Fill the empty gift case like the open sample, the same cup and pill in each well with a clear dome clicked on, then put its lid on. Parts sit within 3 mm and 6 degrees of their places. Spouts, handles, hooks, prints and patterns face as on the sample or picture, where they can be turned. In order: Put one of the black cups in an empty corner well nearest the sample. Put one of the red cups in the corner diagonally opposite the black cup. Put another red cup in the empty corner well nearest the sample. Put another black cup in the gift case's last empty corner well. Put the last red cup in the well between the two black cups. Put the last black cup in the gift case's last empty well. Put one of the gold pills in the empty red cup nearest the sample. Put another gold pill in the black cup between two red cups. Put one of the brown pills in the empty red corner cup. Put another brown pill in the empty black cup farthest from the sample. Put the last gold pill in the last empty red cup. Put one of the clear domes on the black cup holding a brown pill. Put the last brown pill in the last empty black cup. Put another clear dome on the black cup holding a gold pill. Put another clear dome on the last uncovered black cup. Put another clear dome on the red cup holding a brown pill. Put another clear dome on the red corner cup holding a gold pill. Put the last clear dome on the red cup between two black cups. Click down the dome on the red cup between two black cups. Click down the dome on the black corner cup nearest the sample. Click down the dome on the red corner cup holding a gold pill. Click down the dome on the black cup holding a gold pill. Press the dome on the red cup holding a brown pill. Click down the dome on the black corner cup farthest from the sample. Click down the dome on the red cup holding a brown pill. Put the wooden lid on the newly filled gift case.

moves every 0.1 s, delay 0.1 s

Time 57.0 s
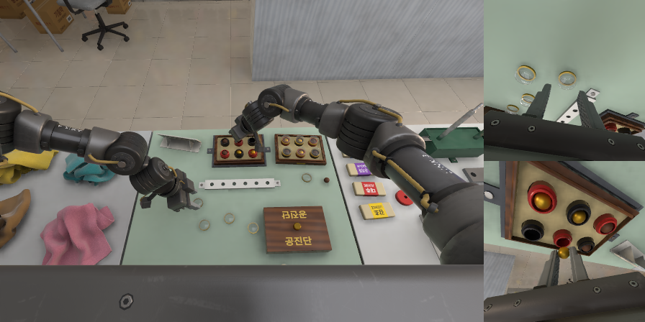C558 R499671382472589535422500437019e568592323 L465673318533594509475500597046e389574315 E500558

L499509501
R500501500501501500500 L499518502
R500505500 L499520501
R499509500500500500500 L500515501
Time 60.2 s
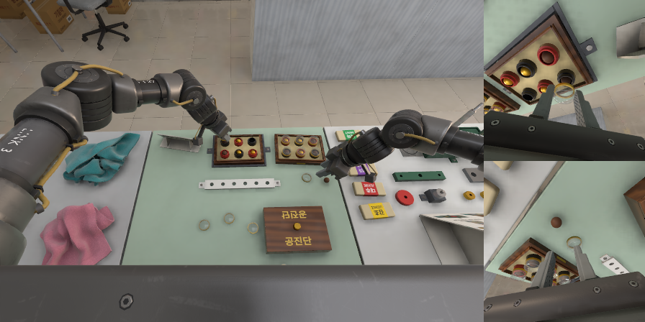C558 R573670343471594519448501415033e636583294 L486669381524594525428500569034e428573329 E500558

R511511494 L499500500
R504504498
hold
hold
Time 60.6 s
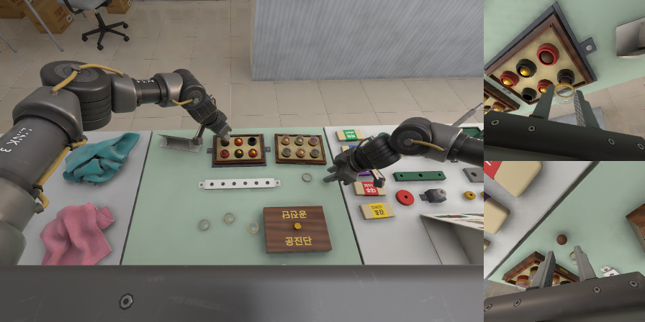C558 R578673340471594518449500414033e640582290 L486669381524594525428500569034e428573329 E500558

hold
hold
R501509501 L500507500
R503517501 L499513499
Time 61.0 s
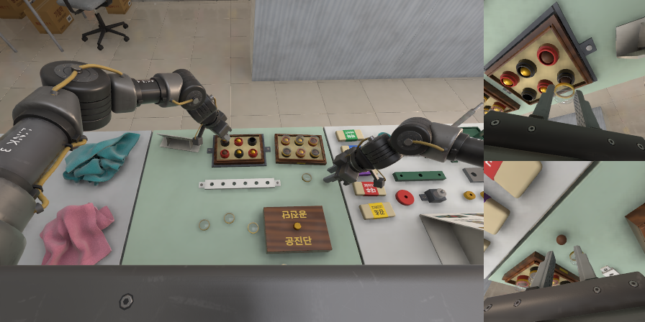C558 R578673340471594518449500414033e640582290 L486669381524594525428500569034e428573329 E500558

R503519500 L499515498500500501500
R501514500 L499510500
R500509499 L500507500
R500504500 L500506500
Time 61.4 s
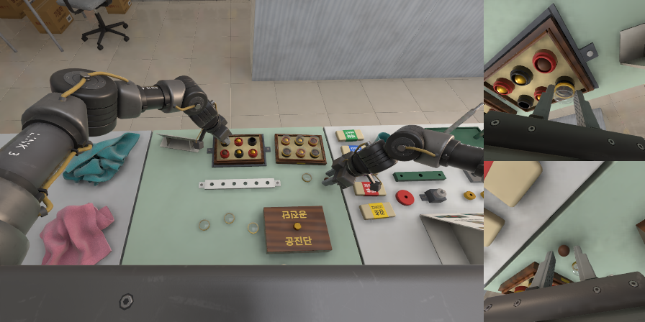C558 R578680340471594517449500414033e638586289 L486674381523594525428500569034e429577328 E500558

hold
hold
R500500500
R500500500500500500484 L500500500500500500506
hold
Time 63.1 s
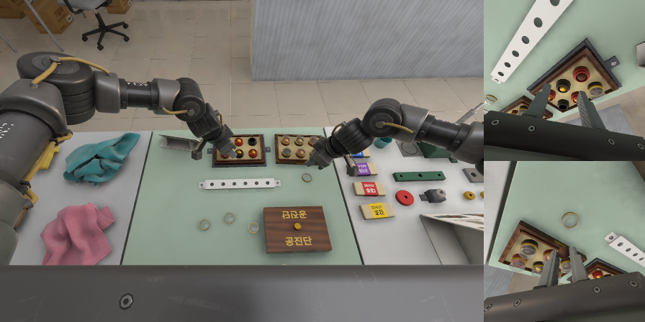C558 R560667353475594524432500427019e626585303 L493664358528594519444500583046e422569329 E500558

R455500528500515500500 L517500445499516500500e503503500
R455499529500515500500 L517500446499515500500e508502501
R454499529501515500500 L517501447499515500500
R455500528501515500500 L517500447500515500500
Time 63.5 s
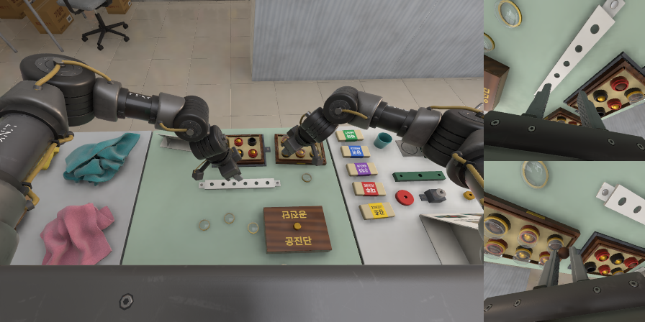C558 R541667364480594528418500443019e607588315 L500664336532594513463500593046e423570329 E500558

R456500528501515500500 L517500446500515500500
R456501528500514500500e440497516 L517500446500515500500e522506501
R459504526500513500500 L517501448499515500500e525506501
R468508521501511500500 L515507452500514500500e525511499
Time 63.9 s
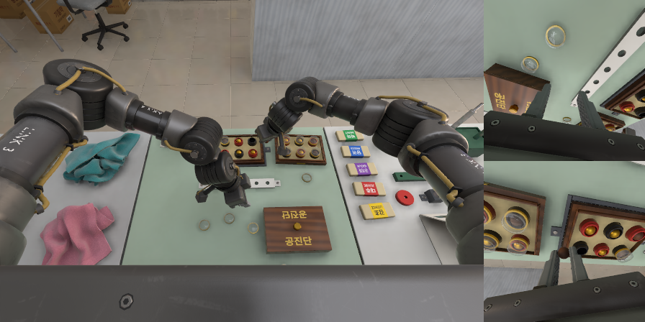C558 R523667376487594531408500461019e583588323 L507664314534594506483499599046e430573329 E500558

R479511513501508500500 L513514459500512500500
R490508507 L509521473500507500500
L505523487499503500500
L501516496
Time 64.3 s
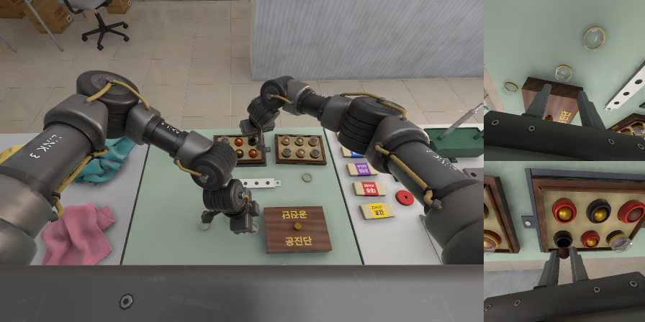C558 R513670382491594533404500472019e568589324 L512669298534594501500499600046e439579328 E500558

hold
hold
hold
hold
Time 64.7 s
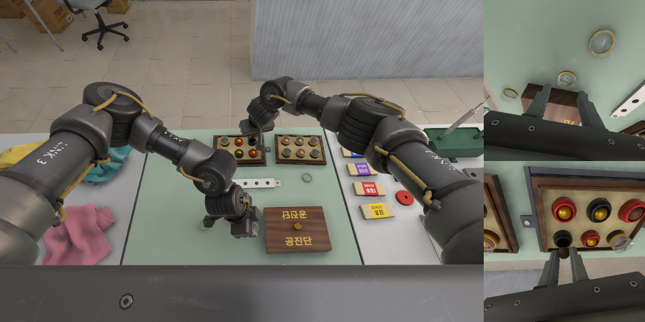C558 R513671382490594533404500472019e568589324 L512673297534594500500500600046e438583327 E500558

L499509501
R500501500 L498518503
R499506500 L498520502501501500500
R498510499 L500514501
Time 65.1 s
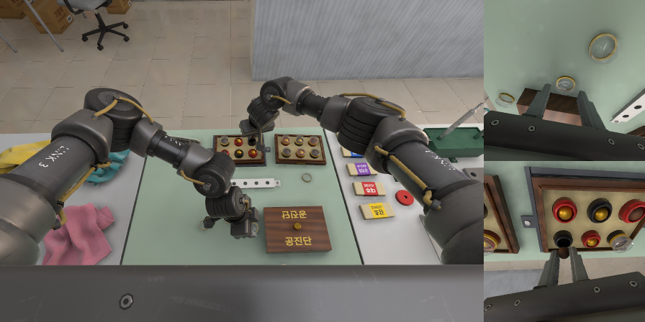C558 R513671383490594533404500472019e568589324 L511678298534594500500500600046e437586326 E500558

R499510499 L500509500500500500500
R500506500 L501505500
R500503500 L500502500
hold
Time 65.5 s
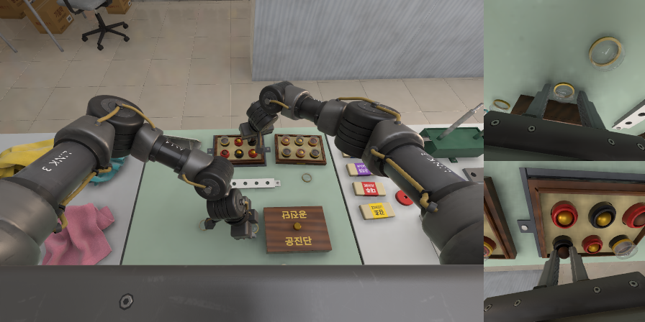C558 R513674382490594533404500472019e566591323 L512682298534594500501500600046e437589324 E500558

hold
R500499500500500500507 L500500500500500500486
hold
hold
hold
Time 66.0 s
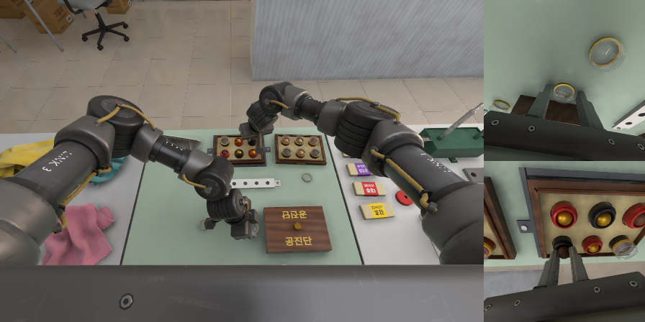C558 R513674382490594533404500472023e566591323 L512682298534594500501500600035e437589324 E500558

R501499499 L500498500
R507491494500501500500 L499490505500498500500e500489505
R515484488500503500500 L498482513500496500500
R527484479500505500500 L495482530500490500500
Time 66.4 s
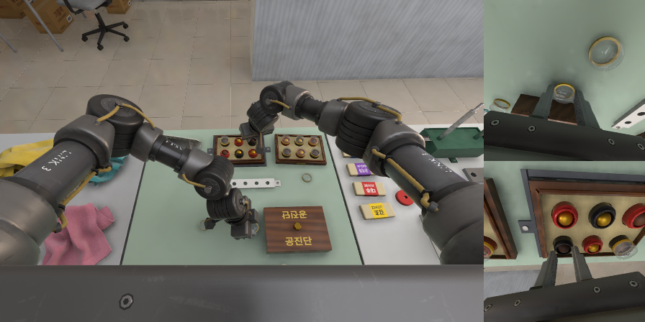C558 R514673381491594533404500473026e569590323 L512680298534594500500500600034e437588325 E500558

R537491472500506500520 L493487546500484500500
R542497467499507500500e549506489 L490491558500480500500e484484504
R542499467499507500500e546505487 L490492560500480500500e487485504
R543500466499507500500e545505485 L489493561500480500500e490488503
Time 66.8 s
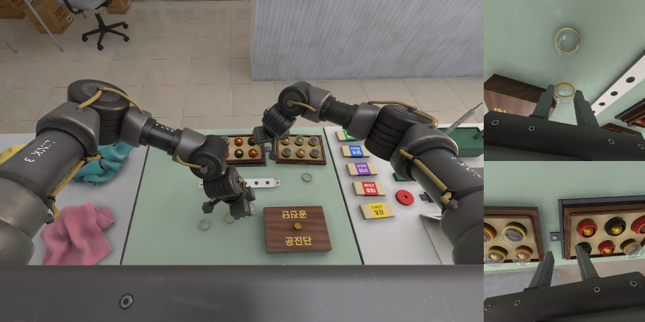C558 R527668371493594534402500480044e586592321 L509674315534594507481500598034e432581327 E500558

R543501466499507500500e543505483 L489494559500480500500e493491502
R543501466500507500500e541503481 L490493559501480500500e497492502
R543502465500507500500 L490493560501479500500e501493502
R543504466499507500500 L490494560500479500500e505495502
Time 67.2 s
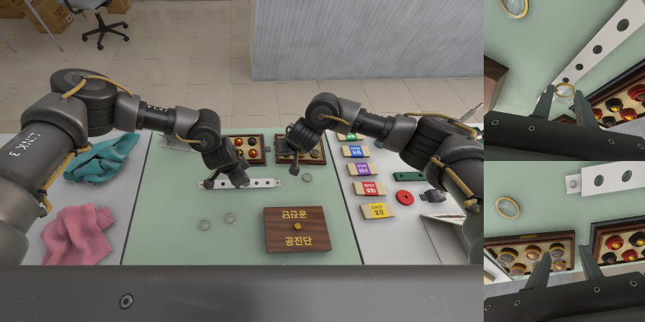C558 R544668358497594535400500490046e604593314 L505671339530594516454500589034e429576328 E500558

R540506469499507500500 L491494557500481500500e509496502
R531511476499505499500 L492495548501484500500e509498501
R519514485500503500500 L494496535501488500500e509498501
R509510493500502500500 L496498519500493500500
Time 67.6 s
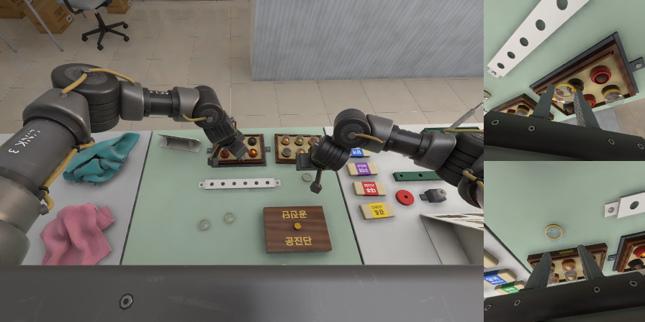C558 R560671345500594534400500499046e618594304 L501669362525594523432500573034e431575329 E500558

L498499507
hold
hold
hold
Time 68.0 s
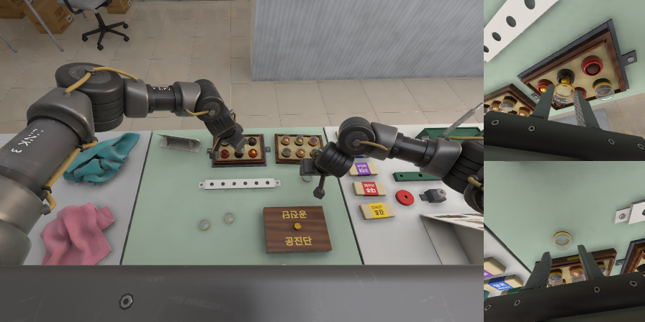C558 R562673344500594534400500501046e620596302 L500668368524594525427500569034e433574329 E500558

hold
R501509499 L500507499
R501518498 L500513499
R502520497 L500514499
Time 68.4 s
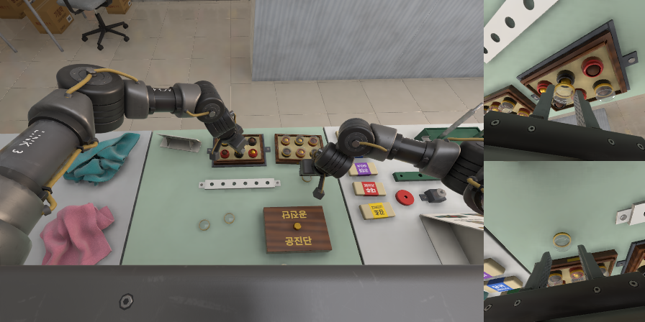C558 R562674344500594534400500501046e620596302 L500669367524594525427500569034e433575329 E500558

R501515499 L500510501501500500500
R500509500 L500508500
R499505499 L500506499
hold
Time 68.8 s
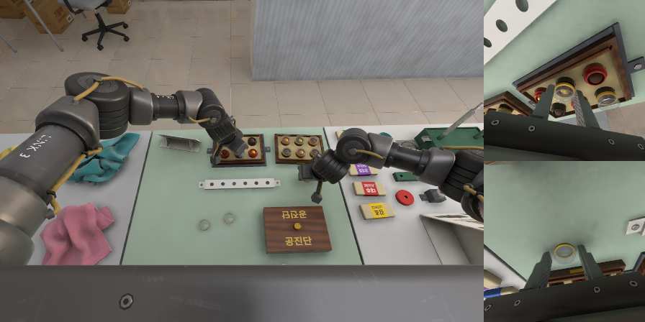C558 R562681343500594534400500501046e620600299 L500675367523594525428500569034e434578328 E500558

R500500500
R500500500500500500486 L500500500500500500506
hold
hold
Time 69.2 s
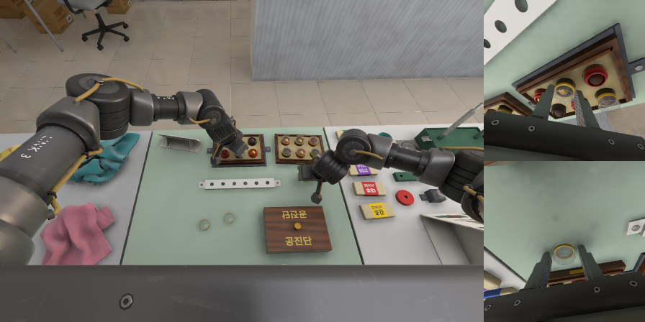C558 R562681343500594534400500501046e620600299 L500675367524594525428500569034e434579328 E500558

hold
R500497500 L500498500
R499485501500499500500 L500486499
R495471504500498500500 L499474496
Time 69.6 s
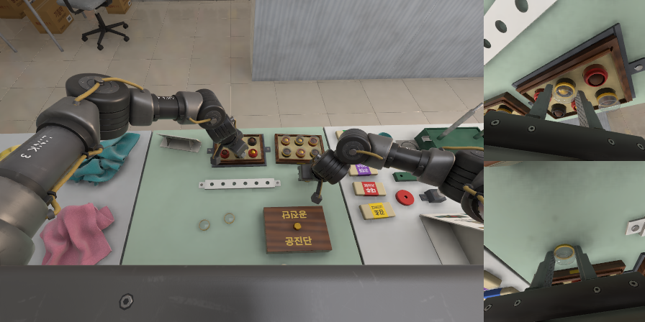C558 R563681343500594534400500501034e620600299 L500674367523594525428500569040e434579328 E500558

R483466513500494500500 L497472483
R471468522500489500500e479479528 L496479467500501500506e483486502
R461479529500485499500e471482530 L494488455e483492500
R456489533500483499500e467489527 L493496449e485499498
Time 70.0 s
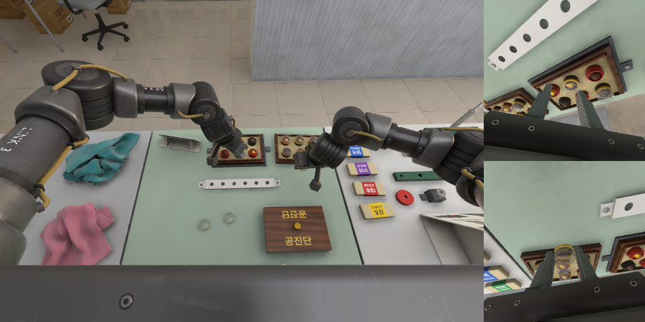C558 R554668349496594535401500490034e616594306 L499664358524594525428499569046e429573329 E500558

R454498535500482500500e463495523 L494500446e488505497
R454499536500481500500 L495501445499501500500e492507497
R455499535500482500500 L494501446e496506498
R455499534500482500500 L494501446
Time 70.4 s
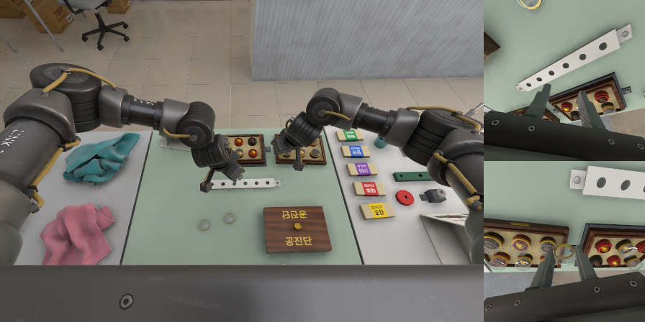C558 R536667363488594532406500465034e602590316 L497664336524594525428500570046e423574328 E500558

R454500535501482500500 L494500445500501500500
R457502534501483500500 L494501447
R465504528501486500500 L495507450
R475506520500490500500 L496515457499501501500e517519496
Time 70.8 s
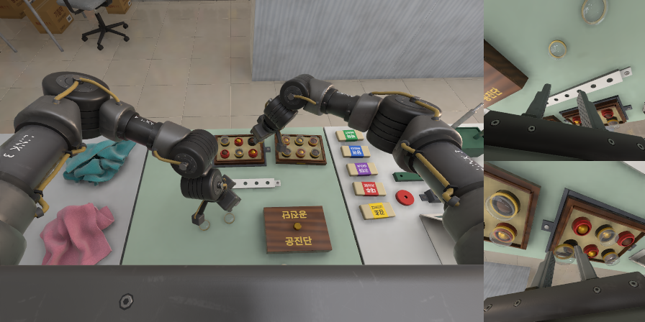C558 R518667377481594528418500443034e583587323 L494664314525594525429500571046e425578328 E500558

R487504510500495500500 L498521473e509520494
L499523488e498521492
L499516496500500500500e495515494
hold
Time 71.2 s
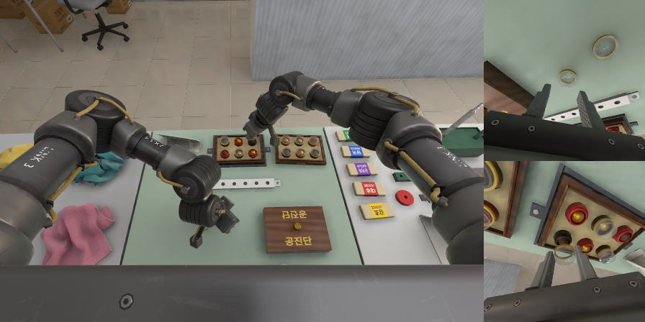C558 R513668381479594527422500438034e573586325 L493673305524594524430500571046e429586325 E500558

hold
hold
L500500500
R500504500 L499505501
R500511500 L498514502
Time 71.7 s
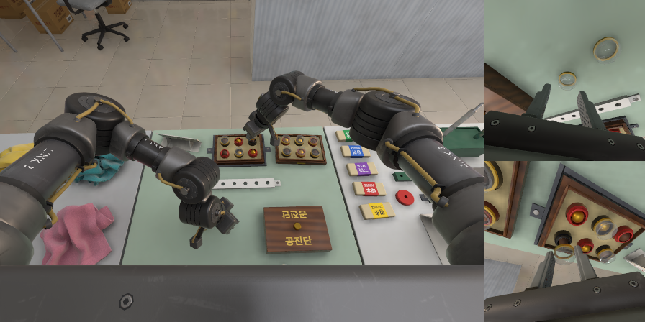C558 R513668381479594527422500438034e573586325 L493673305524594524430500571046e428587325 E500558

R500515499500499500500 L498519503
R500513499 L499518501
R500509500 L500512501
R500507500 L500507500
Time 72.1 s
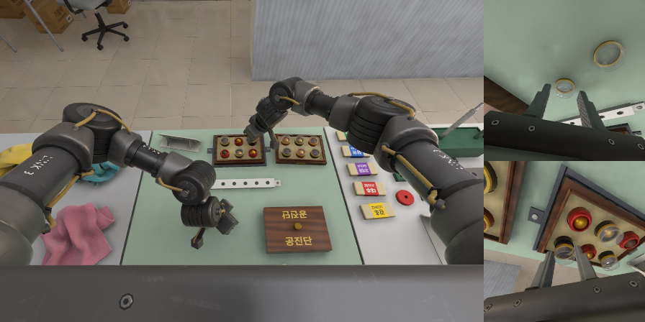C558 R514673381479594527422500437034e572588324 L492679306524594524430500571046e425592322 E500558

R500504500
L500501499
R499500500
hold
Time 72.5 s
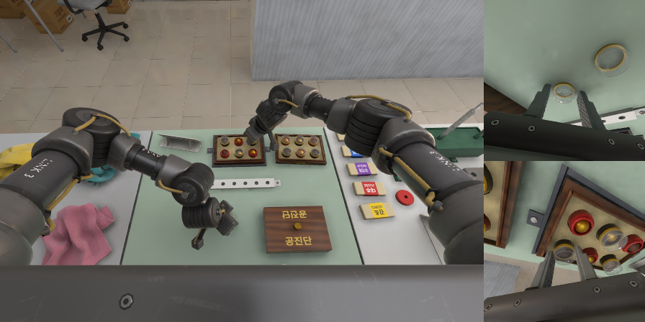C558 R513675381479594527422500437034e571589324 L492681306524594524430500571046e424594321 E500558

R500500500500500500506 L500499500500500500486
hold
hold
hold
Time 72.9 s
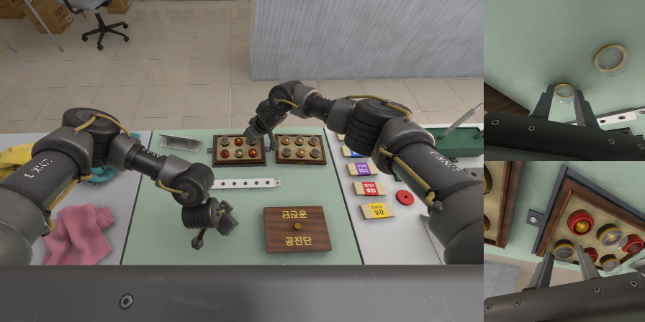C558 R513675381479594527422500437040e571589324 L492681306524594524430500571034e424594321 E500558

R500492499 L500495502
R500478497 L500487505500498500500
R502469487500497501500 L499482517500494500500
R506470469500493500500e535488501 L497484533500489500500e500478509
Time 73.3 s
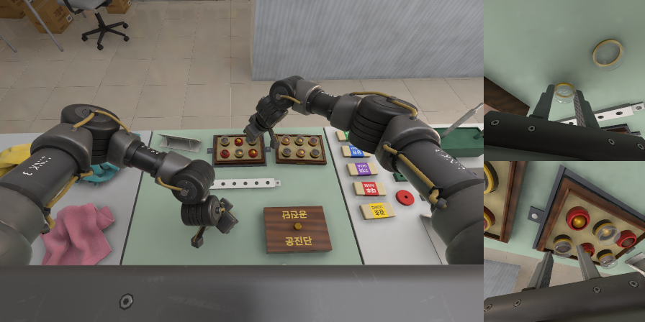C558 R513669380479594527422500437040e573588324 L492678307524594525428500570034e424592322 E500558

R509478455500490500506e540493496 L496489547500485500500e496478509
R510488447500488500500e539500492 L496492552500484500500
R510496443499488500500e536506489 L495493554500483500500
R510500442499487500500e532507488 L494493554500483500500
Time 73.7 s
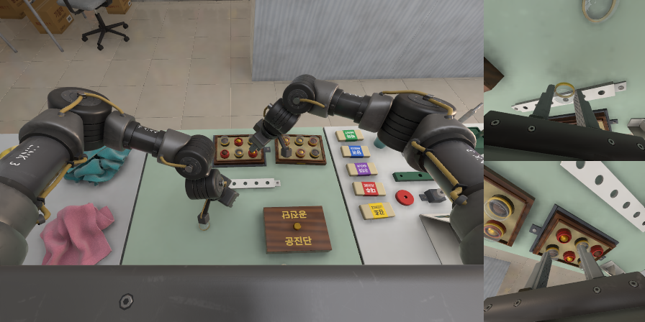C558 R517662362475594524432501427046e588585323 L490674326518594529416500554034e423584325 E500558

R511501441499487500500 L494493555500482500500
R511501441499487500500 L495493554500482500500
R511501441499487500500 L495493553501483500500
R511501441499487500500 L495493553501483500500e514490505
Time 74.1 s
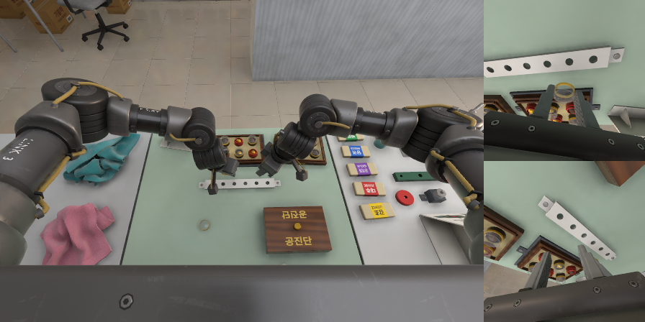C558 R521661339471594519446501416046e600588318 L488671348511594532405500531034e424580327 E500558

R510501442499487500500 L495494546500485500500e515492504
R510501442499487500500 L497495537500488500500e514495503
R510501442499487500500 L498497523500493500500
R510501441499487500500 L499498510501497500500
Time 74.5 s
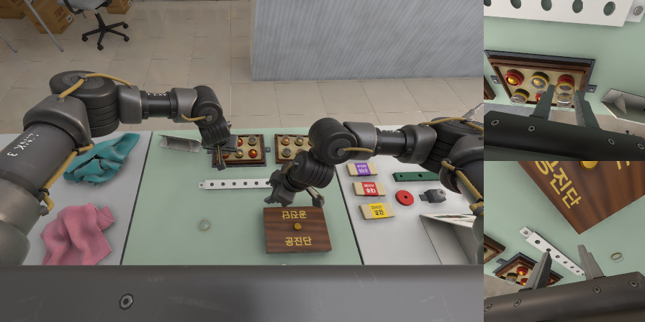C558 R525662316468594514462500408046e607591313 L487669366504594533401500512034e429577328 E500558

R510500442500487500500e506505494 L499499502501499500500
R510500442500487500500e501499500
R511500443499487500500e497501500
R510502443499487500500e492505501 L500500500
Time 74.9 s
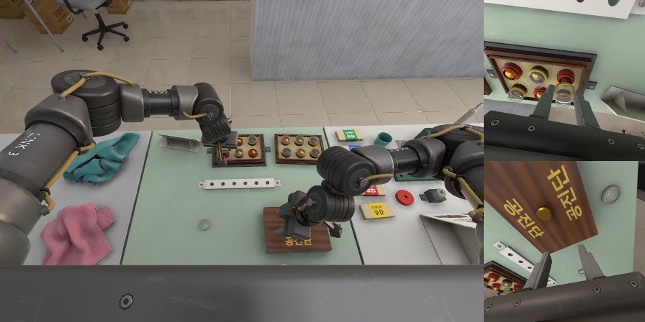C558 R529662292466594508479501402046e610593310 L486669367504594534401500510034e430577329 E500558

R510508445499488500500e491512496
R509516449500488499500e499527484
R507523460500491500500e513535467
R504527476500495500500e524533458
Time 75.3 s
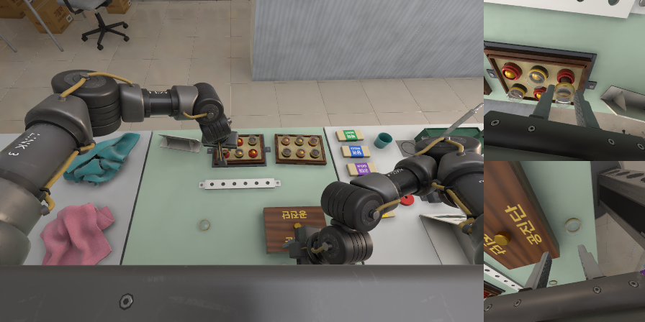C558 R533666270466594502497500400046e608600308 L487669367504594534401500511034e431577328 E500558

R503523490e523523465
R502511498500499500500e513510480
hold
hold
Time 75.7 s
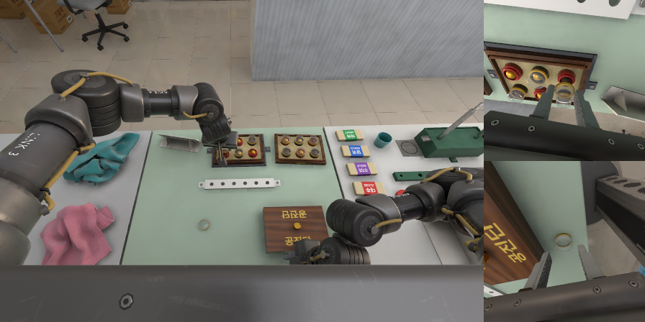C558 R534673267465594501500501400046e615609295 L486668367503594534401500511034e430577329 E500558

R499500500
hold
hold
R500509500 L500507499
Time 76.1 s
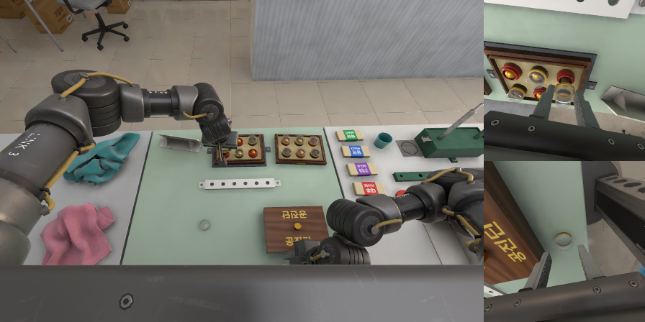C558 R534673267465594501500500400046e616609295 L487669367504594534401500511034e430577328 E500558

R499518500 L500513499
R500520499 L500514499
R500515500500500500500 L501510500
R500509500 L500508500
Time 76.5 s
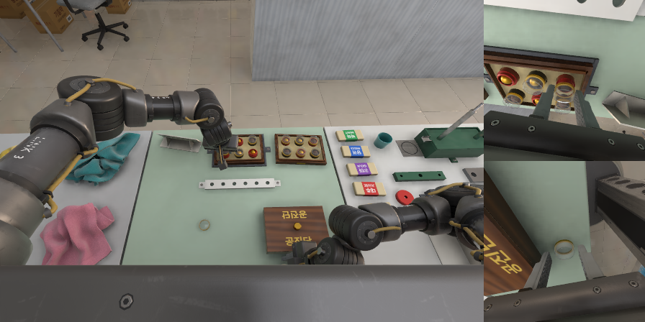C558 R534680266466594500500500400046e619613287 L487673367504594534401500511034e431580328 E500558

R499504500 L500506500
R500501500
hold
L500501500
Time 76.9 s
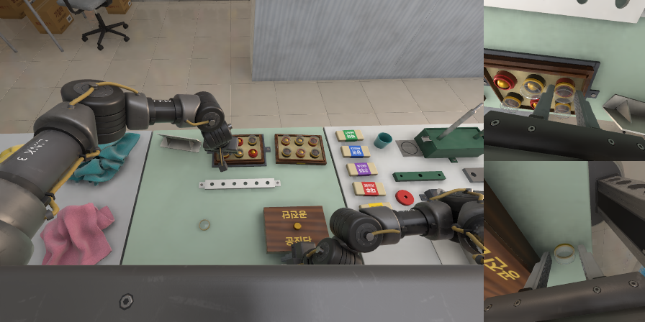C558 R534681267466594500500500400046e621614285 L487675367503594534401500511034e432581327 E500558

R500500500500500500486 L500500500500500500506
hold
hold
hold
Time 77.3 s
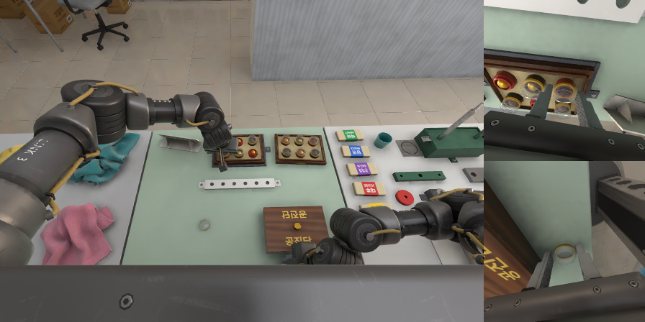C558 R534681267466594500500500400035e621614284 L487675367503594534401500511040e432581327 E500558

R500498500 L500498499
R499485500 L499490496500501500500
R499470501 L497483491500503500500
R497464508 L495486478500507500500e483488502
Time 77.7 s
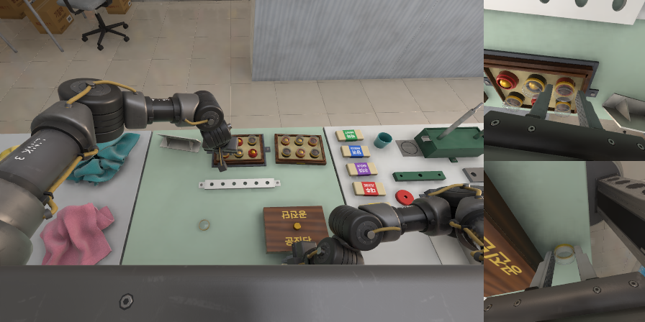C558 R533678267465594500500500400034e619613287 L486673366504594534401500512040e430581327 E500558

R496465515e468464557 L492494465500510500500
R495472524e476454552 L490499456500513500506
R493484538e493458534 L490501449500515500500
R491495550e506468516 L489503443500517500500
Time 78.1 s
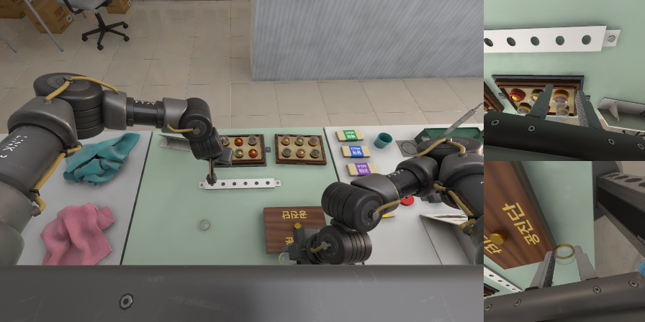C558 R532665274465594501500501400034e609600307 L483670351509594534404500526041e423578327 E500558

R490499556 L489504441499517500500
R489499557500499500500 L489504442499517500500
R488500557 L488505442500517500500
R488500557 L487505443500517500500e483512490
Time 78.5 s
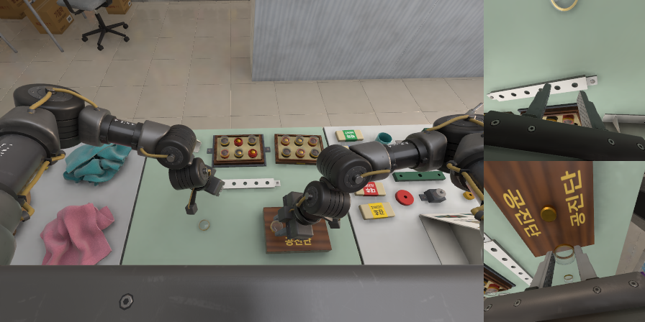C558 R528665297466594500500500400034e610589313 L478672327517594530413500549046e412581324 E500558

R488500557 L488504442499517500500
R488500557 L490503446500516500500
R488499557501499500500 L492503456500513500500
R489500556e481488513 L494502471500508500500
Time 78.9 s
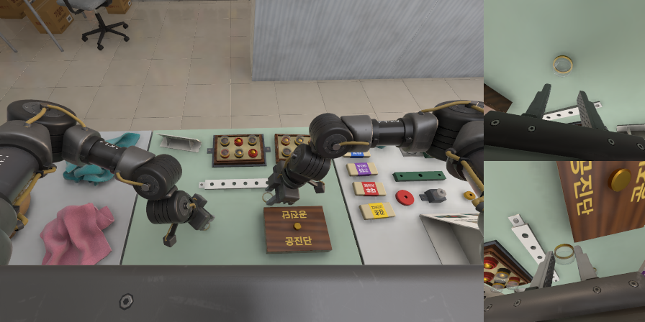C558 R523664320466594499500500400034e607584316 L474673305523594526426500567046e405587319 E500558

R489500556 L496501487
R489500557 L499501496499501500500
R488500557
R489500558
